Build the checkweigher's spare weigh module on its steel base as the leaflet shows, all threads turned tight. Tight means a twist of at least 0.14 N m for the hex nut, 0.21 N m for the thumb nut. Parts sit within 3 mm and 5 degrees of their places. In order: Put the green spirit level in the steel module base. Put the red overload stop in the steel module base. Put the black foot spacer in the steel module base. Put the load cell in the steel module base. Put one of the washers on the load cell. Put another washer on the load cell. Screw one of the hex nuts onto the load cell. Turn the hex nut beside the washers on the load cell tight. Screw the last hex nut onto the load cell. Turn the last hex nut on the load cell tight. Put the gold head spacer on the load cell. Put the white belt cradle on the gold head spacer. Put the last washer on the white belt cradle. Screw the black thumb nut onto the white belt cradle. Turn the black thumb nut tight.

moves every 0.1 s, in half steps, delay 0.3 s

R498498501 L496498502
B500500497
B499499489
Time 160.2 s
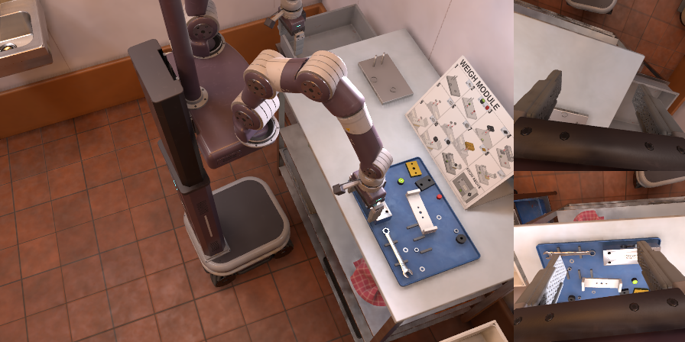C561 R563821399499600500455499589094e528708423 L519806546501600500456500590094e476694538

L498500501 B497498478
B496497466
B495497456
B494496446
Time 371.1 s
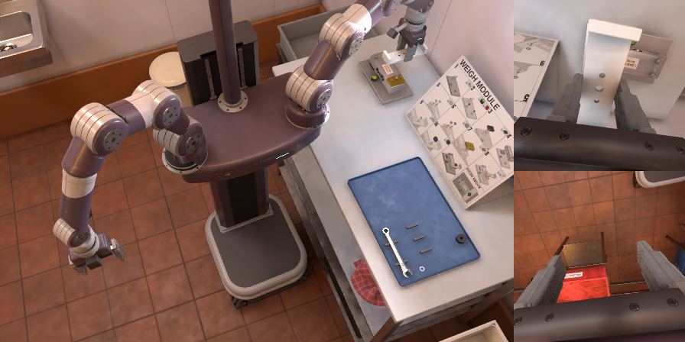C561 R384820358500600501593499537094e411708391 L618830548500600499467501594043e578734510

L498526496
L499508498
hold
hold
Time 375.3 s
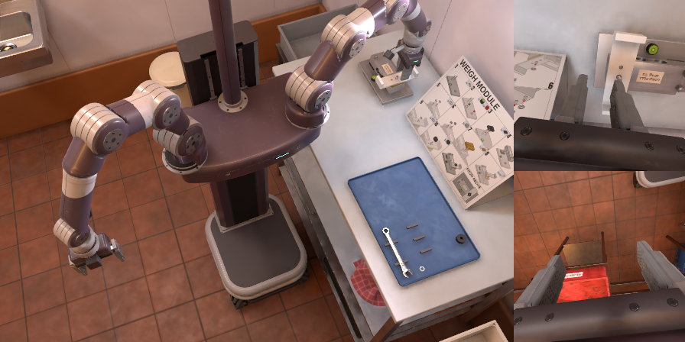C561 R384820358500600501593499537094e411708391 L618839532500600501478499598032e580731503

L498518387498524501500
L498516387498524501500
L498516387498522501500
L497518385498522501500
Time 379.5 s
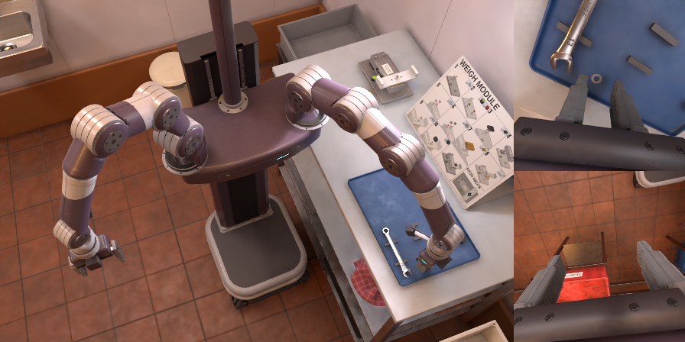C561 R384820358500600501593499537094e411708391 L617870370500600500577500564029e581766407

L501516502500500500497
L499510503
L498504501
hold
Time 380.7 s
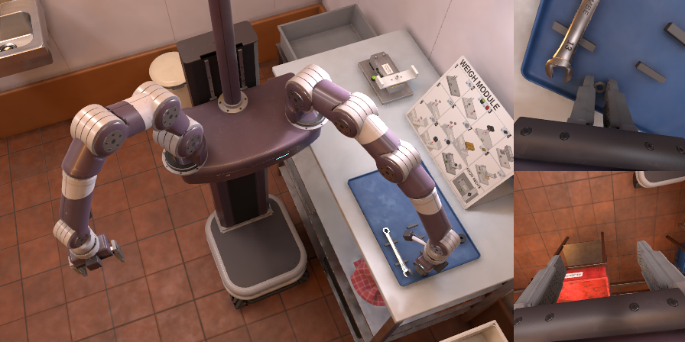C561 R384821358500600501593499537094e411708391 L617876369500600500577500564016e581772406

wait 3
L499480503
L498460510
L500448540
L498452577
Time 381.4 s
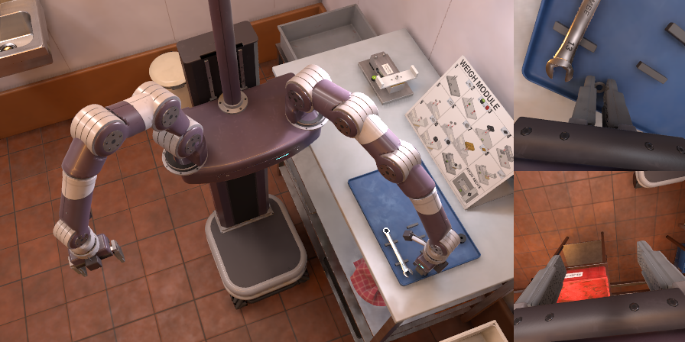C561 R384821358500600501593499537094e411708391 L617875369500600500577500564014e581770406

L500462603
L500472614
L500480616
L500482616501498502500
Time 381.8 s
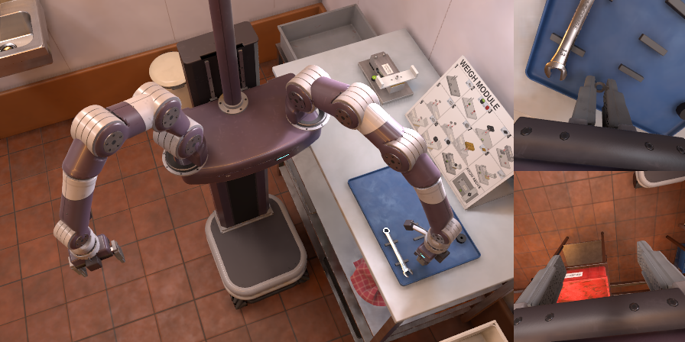C561 R384821358500600501593499537094e411708391 L617866379501600499577500564014e583755412

L498482617
L498480617
L500480616
L500482616
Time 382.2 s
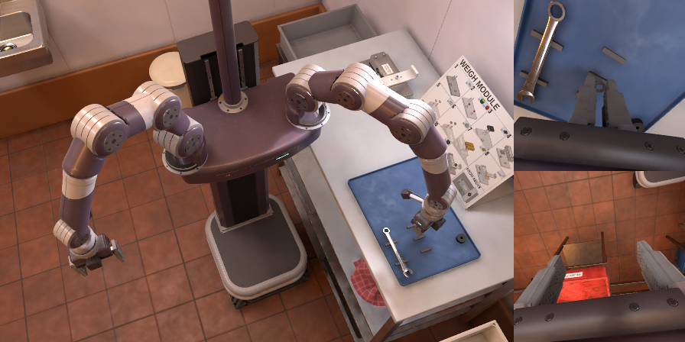C561 R384820358500600501593499537094e411708391 L617862403500600499577500564014e587744425

L499482614503498501500
L497482615
L500482616
L498484617
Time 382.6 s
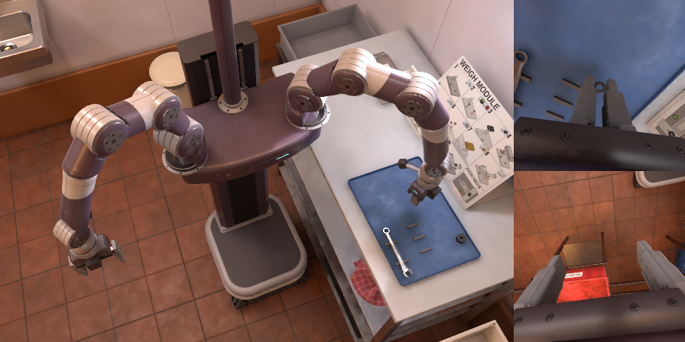C561 R384820358500600501593499537094e411708391 L617859427500600499577500564014e590738440

L500482616
L500482614500498500500
L500482614
L501482615
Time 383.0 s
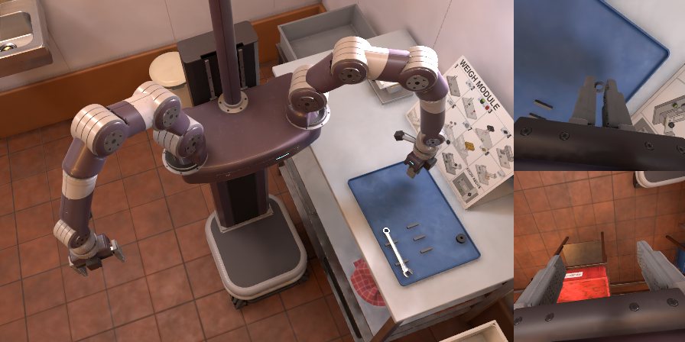C561 R384820358500600501593499537094e411708391 L617855451500600499576500565014e591733456

L500482616
L500482616
L501482615503498501500
L501484615
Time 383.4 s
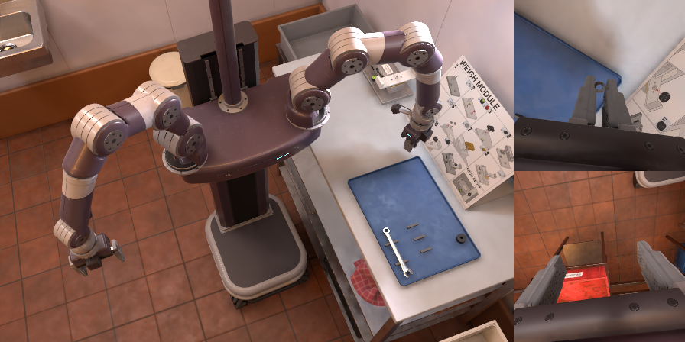C561 R384820358500600501593499537094e411708391 L617852475500600499576501565014e589731473

L501484615
L501482615
L500482616
L501482615502498499500
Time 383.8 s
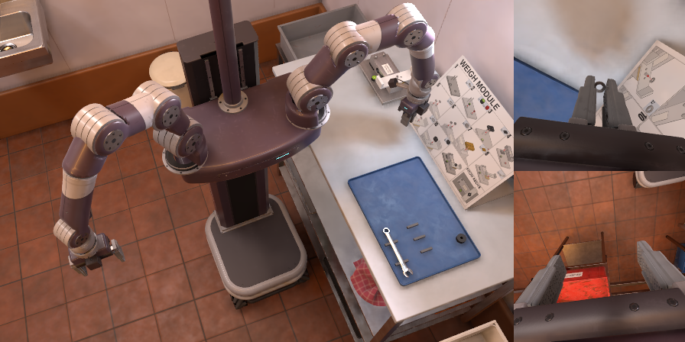C561 R384820358500600501593499537094e411708391 L618848498500600499575501566014e586730488

L501482615
L500484614
L500486612
L500490603
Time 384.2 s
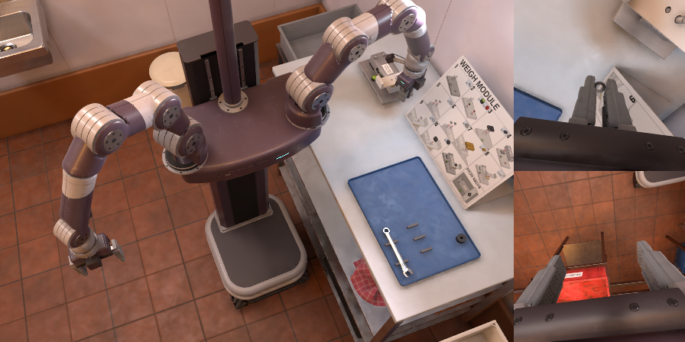C561 R384820358500600501593499537094e411708391 L618845522500600499575501567014e582733501

L501504573
L501516542
L500514518
hold
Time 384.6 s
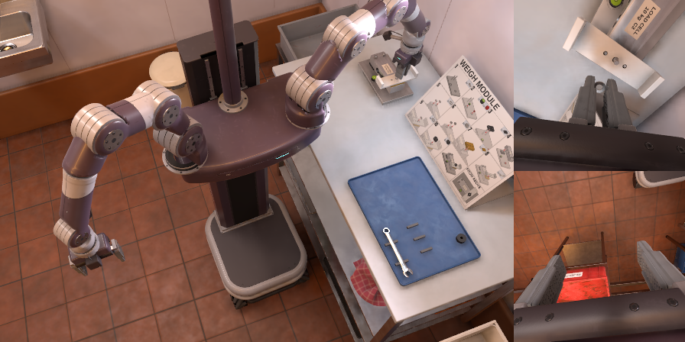C561 R384820358500600501593499537094e411708391 L618842544500600499575501567014e580739511

hold
hold
hold
hold
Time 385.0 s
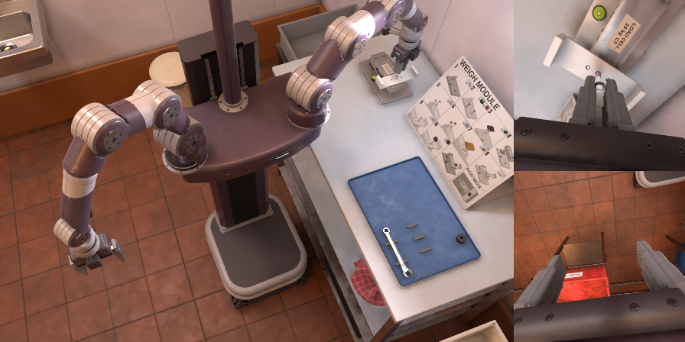C561 R384820358500600501593499537094e411708391 L618845548500600500575500567014e580742512

hold
L500498496
hold
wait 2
L497512499
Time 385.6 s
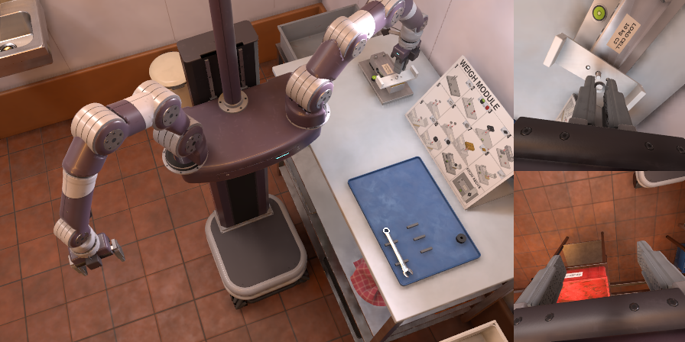C561 R384820358500600501593499537094e411708391 L618845548500600500575500567014e580742512

L497524499
L499526498
L500520500
L499518498
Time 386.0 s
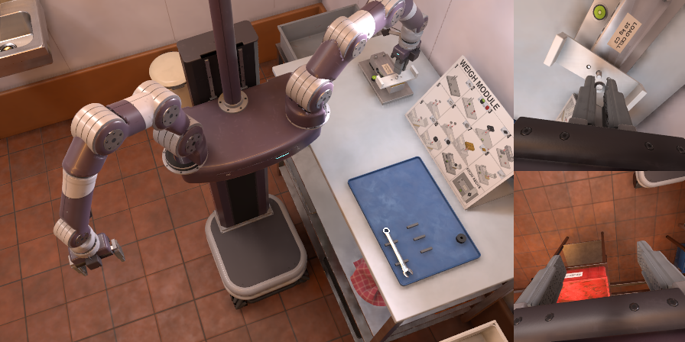C561 R384820358500600501593499537094e411708391 L618846548500600500575500567014e581744512

L499514498
L499510498
L499508498
hold
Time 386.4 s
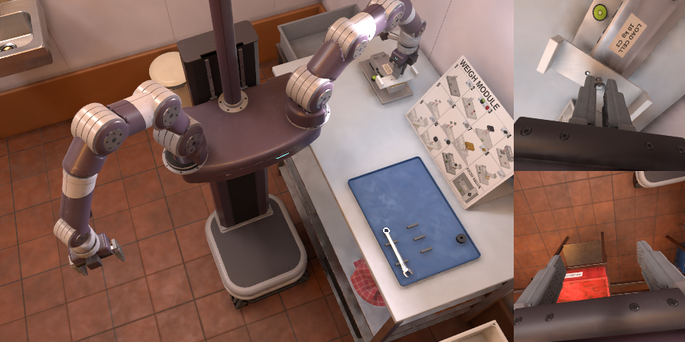C561 R384820358500600501593499537094e411708391 L618851548500600500575500567014e581747513

hold
hold
L499502498
L499508498
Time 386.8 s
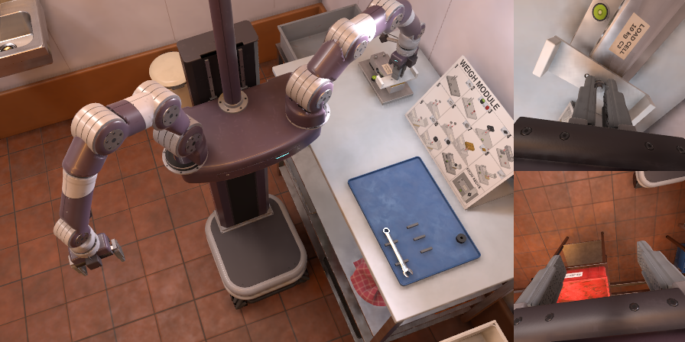C561 R384820358500600501593499537094e411708391 L618853548500600500575500567014e581748513

L500510500
L500508500
L499504498
hold
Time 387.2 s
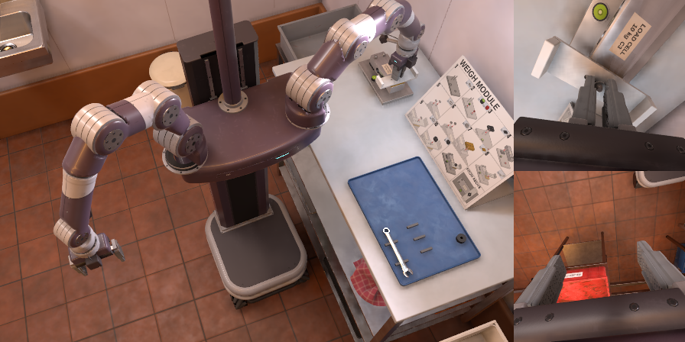C561 R384820358500600501593499537094e411708391 L618854548500600500575500567014e582749513

hold
L499498498500500500511
hold
hold
hold
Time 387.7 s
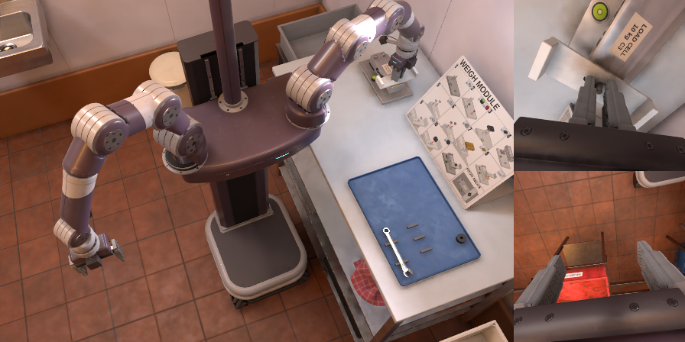C561 R384820358500600501593499537094e411708391 L618855548500600500575500567014e582750513

L499496498
L500480500
L500462500
L499454498
L499458498
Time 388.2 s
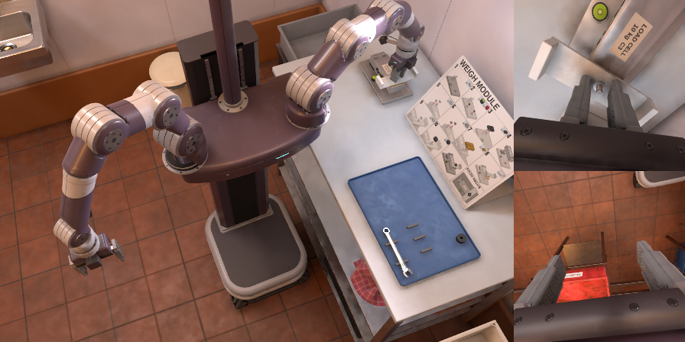C561 R384820358500600501593499537094e411708391 L618854548500600500575500567025e581749513

L499472498
hold
hold
hold
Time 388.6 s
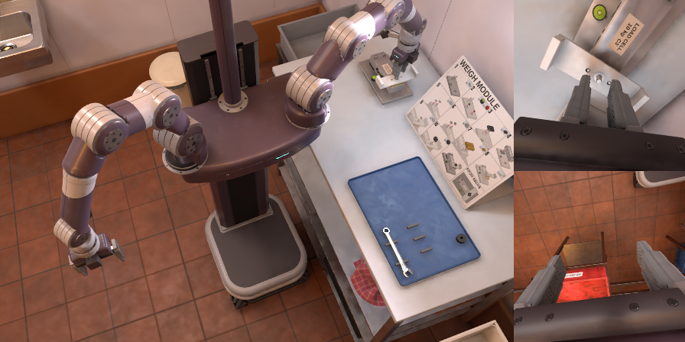C561 R384820358500600501593499537094e411708391 L618846548500600500575500567025e580742512

B505500500
B516500500
B528500500
B532500500
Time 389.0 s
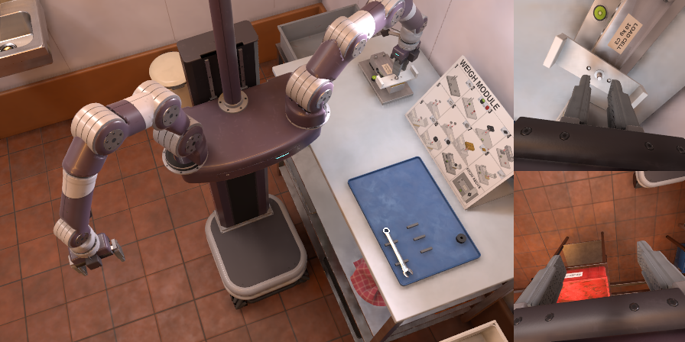C561 R384820358500600501593499537094e411708391 L618846548500600500575500567025e580742511

B524500500
hold
hold
hold
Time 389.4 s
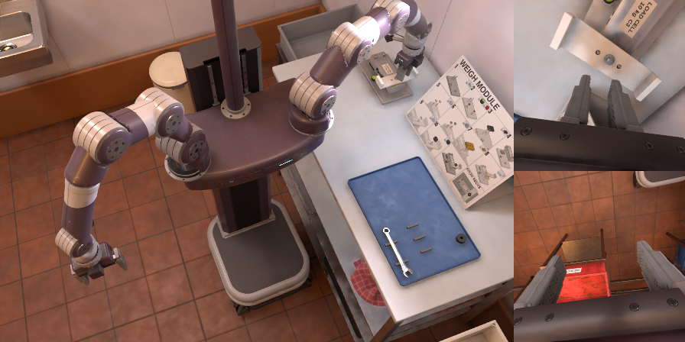C561 R388820347500600501593499537094e415709380 L622846537500600500575500567025e585742501

hold
hold
hold
hold
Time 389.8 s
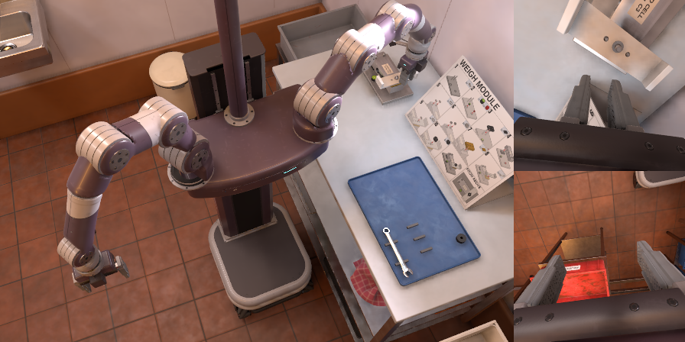C561 R388820348500600500593499537094e415708380 L622846538500600500575500567025e585742501

hold
hold
hold
L500478500
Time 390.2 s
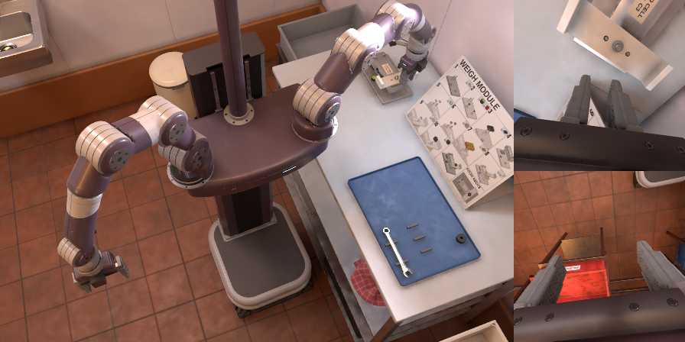C561 R389820346500600501593499537094e415708380 L622846536500600500575500567025e585742501

L501454493500500500520
L505432478500496500500
L507428456500490500500
L513452427500484500500
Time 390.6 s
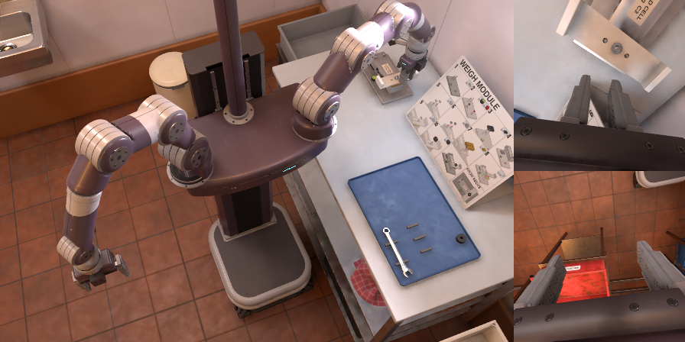C561 R389820347500600501593499537094e415708380 L622843537500600500575500567026e584739500

L517488400500478500500
L520512387499476503500
L521520385499474503500
L521522385498474501500
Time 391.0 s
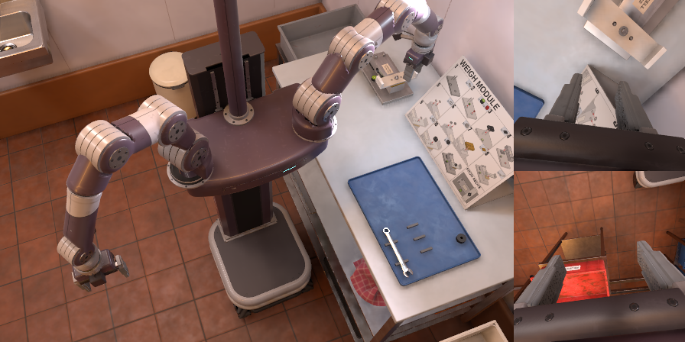C561 R388820347500600501593499537094e415708380 L624832526500600500569499573045e584728491

L522520386500476500500
L520520387500476500500
L519520386497474499500
L519522386497474499500
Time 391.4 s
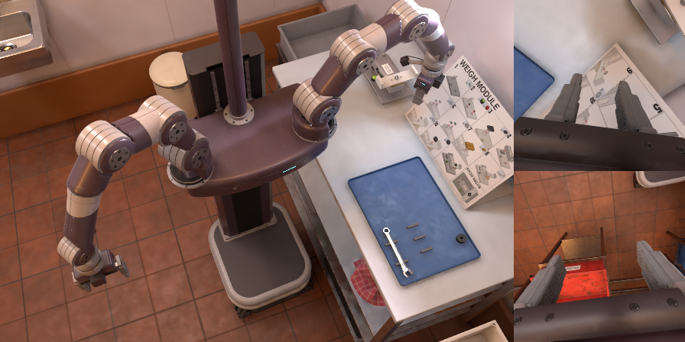C561 R389820347500600501593500537094e415708380 L629836502500600501554500584045e589727479

L522522386500476500500
L522522386500476500500
L522522386497476499500
L520522387497474499500
